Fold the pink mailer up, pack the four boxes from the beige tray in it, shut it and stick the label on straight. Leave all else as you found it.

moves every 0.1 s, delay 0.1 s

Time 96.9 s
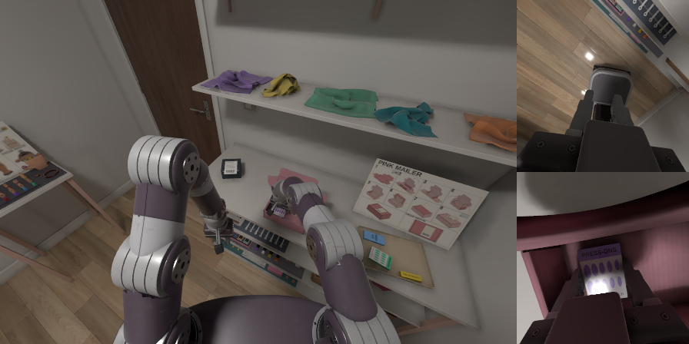C544 R531712396512597521589500454061e534609333 L467676333500600503600500502030e463553308

hold
hold
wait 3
R501497498
R501489499
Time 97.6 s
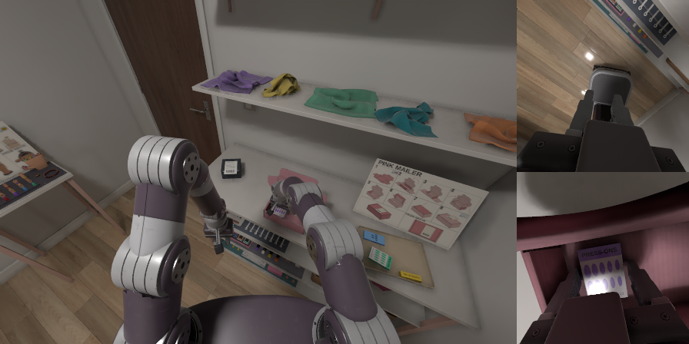C544 R531712395512597521589500454074e534608333 L467676333500600503600500502030e463553308

R500478499
R500467499
R502459497500502500500
R510456490499506501500
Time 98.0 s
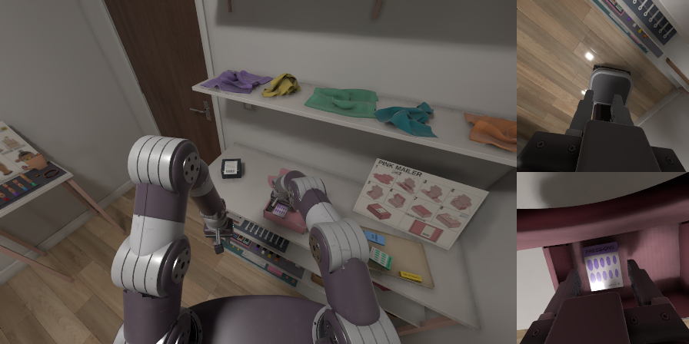C544 R532699395512597522588500453074e535597331 L467676333500600503600500502030e463553308

R521460480498511502500
R533474468498518503500
R543488459498523503500
R546493456497524502500
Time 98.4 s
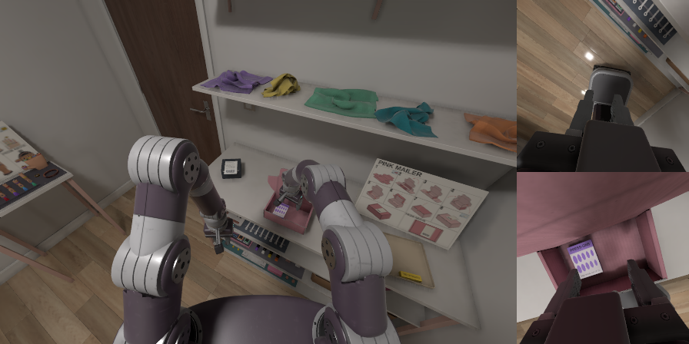C544 R545687383512598517574503433074e543581324 L467676333500600503600500502030e463553308

R546494456497525502500
R547494456497526501500
R547494457497525501500
R548496458497525500500
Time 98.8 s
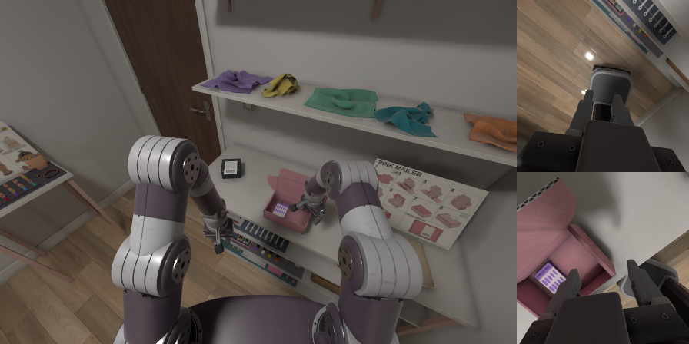C544 R566685364514599509544502410074e554573317 L467676333500600503600500502030e463553308

R549499460498526499500
R552504465498526499500
R555507471498525499500
R557510475498525498500
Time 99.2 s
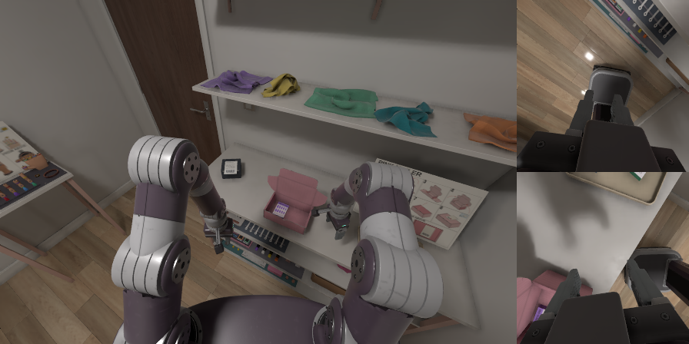C544 R588686350515599501507500400074e567572312 L467676333500600503600500502030e463553308

R557513477498525497500
R557513478499525496500
R557513478499525496500
R555512479499524496500
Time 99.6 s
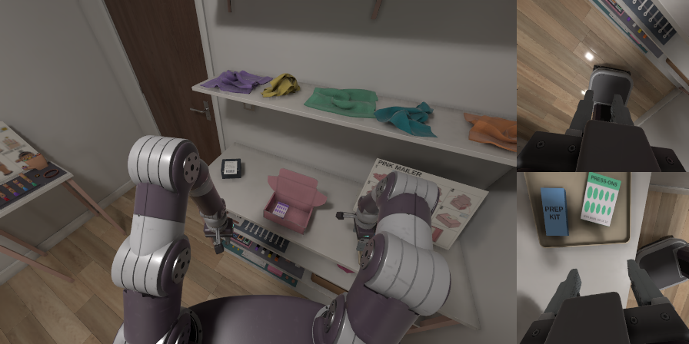C544 R613693340517598492470498405074e581580310 L467676333500600503600500502030e463553308

R551511481500522495500
R541509484500517495500
R531506487499513496500
R522504491500510497500
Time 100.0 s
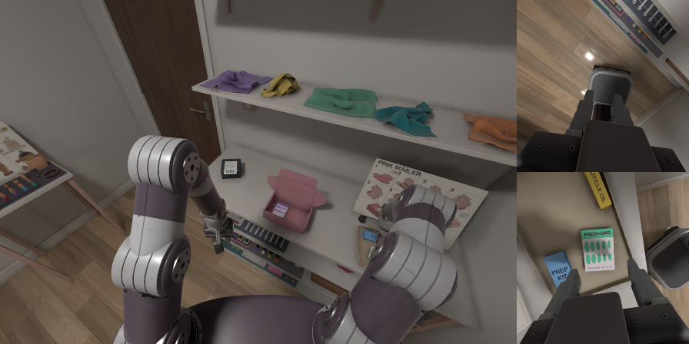C544 R632697334518597486445499416074e591587308 L467676333500600503600500502030e462553308

R515503494500507498500
R508501497
hold
hold
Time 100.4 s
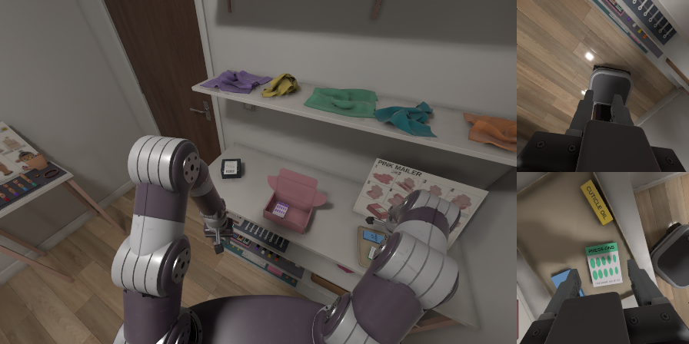C544 R636698332519597485440499420074e594590308 L467676333500600503600500502030e463553308

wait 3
R498498499
hold
hold
R499500500
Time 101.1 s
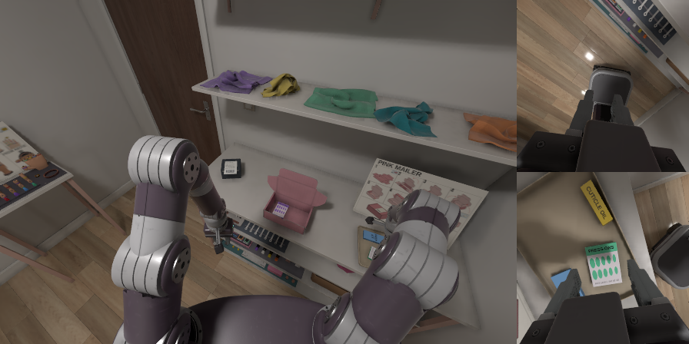C544 R636698332519597485440500420074e594589308 L467676333500600503600500502030e463553308

R499507501
R498514501
R497519501
R498520501501500499500
